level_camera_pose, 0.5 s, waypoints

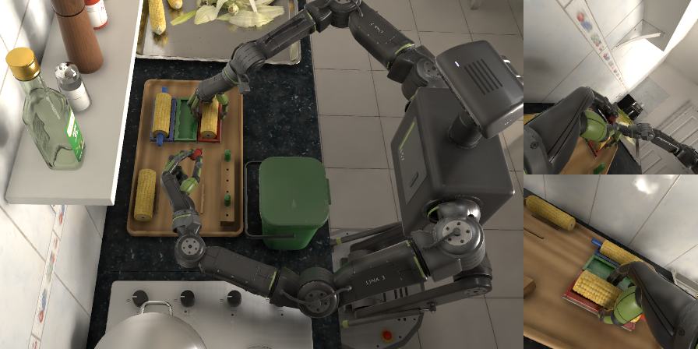R -71 1188 909, -4 98 -21, -100 -4 -3, 56, tips 15 11 124, 24 82 125, 6 82 126, -10 40 66, -21 39 59. L -91 1008 646, 44 -4 90, 89 19 -42, 8, tips 15 -35 124, 23 -56 125, 6 -60 125, -10 -43 56, -22 -42 51. Base. Camera 1227, 6 86 51, 100 -7 0
R482797477496598479400496497056t500500500i500500500m500500500r500500500l500500500 L477752411544496590589519458008t500500500i500500500m500500500r500500500l500500500 B500500500

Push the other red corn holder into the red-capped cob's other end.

R483798477495597478400495501029t503537491i499481497m499481495r500500494l501501496 L477752411544496590589519458000t499482493i499506498m499512494r500501500
